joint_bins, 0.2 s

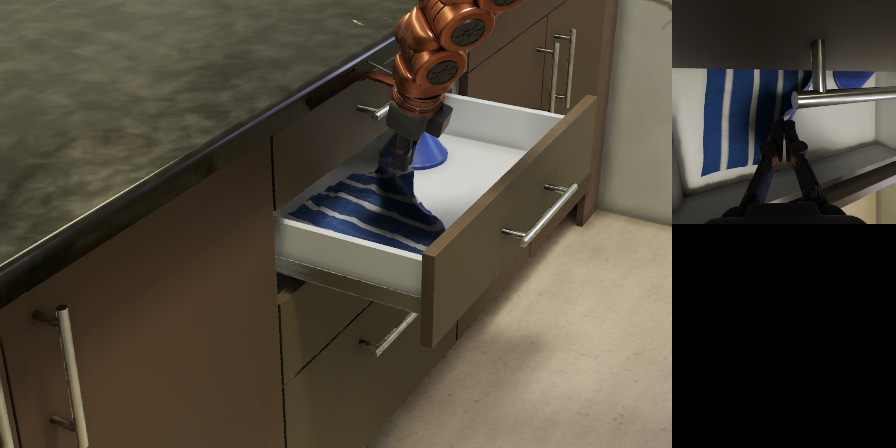R joints -97 25 9 14 -43 16 49, 239 671 117, 46 10 -88, 77 -54 34, 2. Torso joints 515. Camera -1191 816 779, 88 -3 -47, -4 -100 -2

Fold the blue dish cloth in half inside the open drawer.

128 128 128 128 128 128 128 0 128
